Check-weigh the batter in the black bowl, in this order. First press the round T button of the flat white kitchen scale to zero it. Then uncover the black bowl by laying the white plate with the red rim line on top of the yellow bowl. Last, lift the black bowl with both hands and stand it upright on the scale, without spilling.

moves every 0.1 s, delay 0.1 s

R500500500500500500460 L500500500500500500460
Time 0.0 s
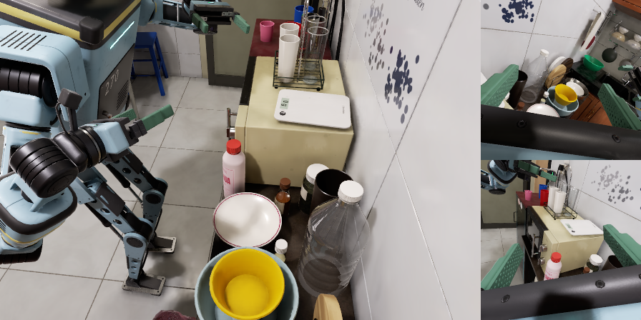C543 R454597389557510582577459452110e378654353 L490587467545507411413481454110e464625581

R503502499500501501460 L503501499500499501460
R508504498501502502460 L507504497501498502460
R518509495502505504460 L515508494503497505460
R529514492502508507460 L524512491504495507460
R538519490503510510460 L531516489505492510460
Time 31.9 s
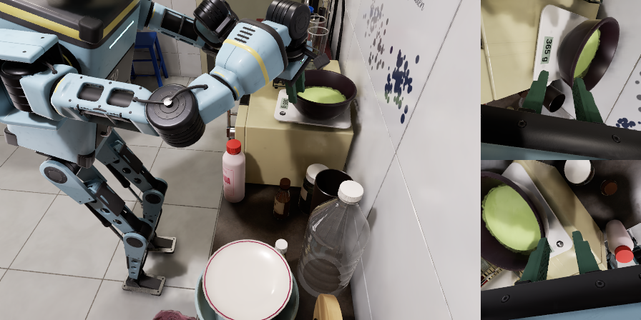C543 R533620435521596515446525419032e466595381 L516618471570571489569429486034e479625539

R482497485 L493501502e503491506
R489499491
R495499496
hold
hold
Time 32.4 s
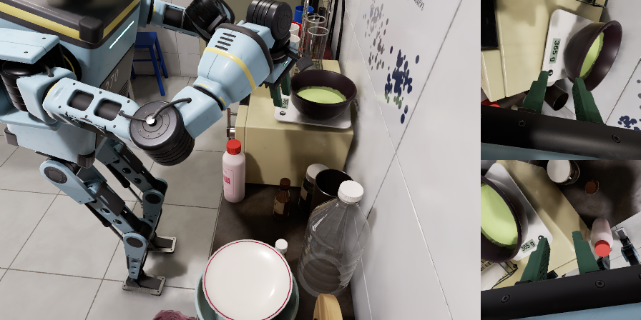C543 R524617428521597515446524419032e462597371 L512618472570571489570430486034e481620543

hold
hold
hold
hold
hold
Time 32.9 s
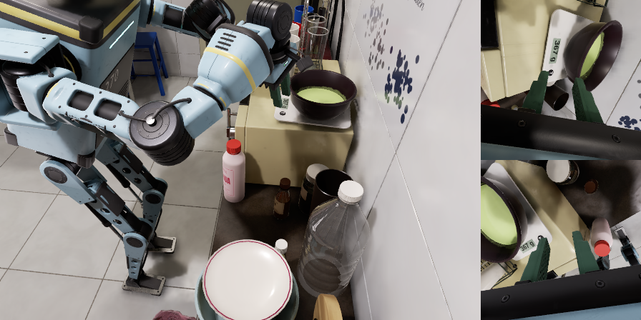C543 R524617428521597515446524419032e462597371 L512618472570571489570430486034e481620543

hold
hold
hold
hold
hold
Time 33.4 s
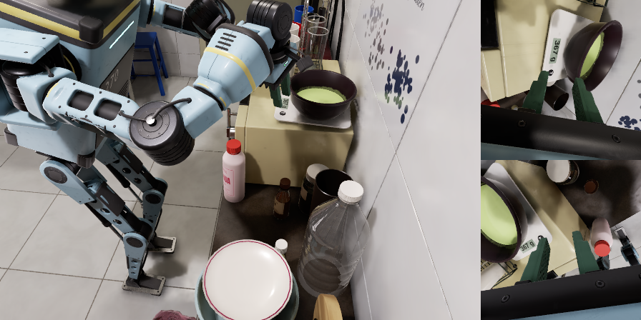C543 R524617428521597515446524419032e462597372 L512618472570571489570430486034e481620543

hold
hold
hold
hold
hold
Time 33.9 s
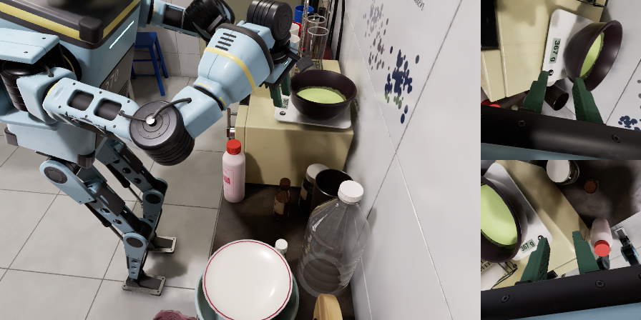C543 R524617428521597515446524419032e462597372 L512618472570571489570430486034e481620543

done
